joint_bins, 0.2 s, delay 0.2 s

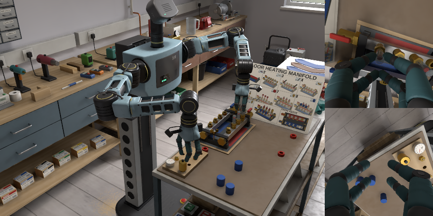R joints 81 71 -75 101 -91 97 63, 465 -357 173, 0 1 -100, -84 54 0, 30, tips 19 -23 131, 19 23 131, -19 23 131, -19 -23 131. L joints 108 48 -112 112 -82 78 -13, 437 176 137, 0 0 -100, 28 -96 0, 9, tips 18 14 130, 19 -11 129, -19 -6 128, -19 6 128. Torso joints 738. Base. Camera 996 -1211 889, -54 71 -46, 80 60 -2

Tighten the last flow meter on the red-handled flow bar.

128 128 128 128 128 128 128 69 128 128 128 128 128 128 128 128 128 128 128 128 125 129 130 124 126 131 40 0 128 125 126 128 131 126 128 131 125 128 125 125 129 128 128 128
